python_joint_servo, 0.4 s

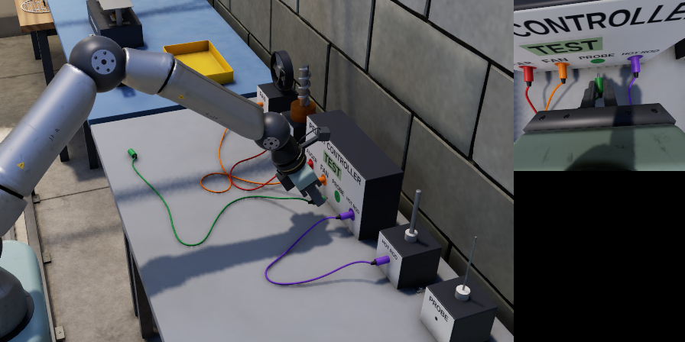R joints -33 50 -37 85 48 27 -23, 739 103 55, 50 0 -86, 0 -100 0, 14. Torso joints 472. Base. Camera 184 -965 925, 30 77 -56, 93 -36 1
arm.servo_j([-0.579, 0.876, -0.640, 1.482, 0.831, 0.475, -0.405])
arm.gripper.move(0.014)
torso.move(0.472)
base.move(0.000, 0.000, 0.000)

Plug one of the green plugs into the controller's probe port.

arm.servo_j([-0.550, 0.933, -0.650, 1.372, 0.815, 0.529, -0.364])
arm.gripper.move(0.000)
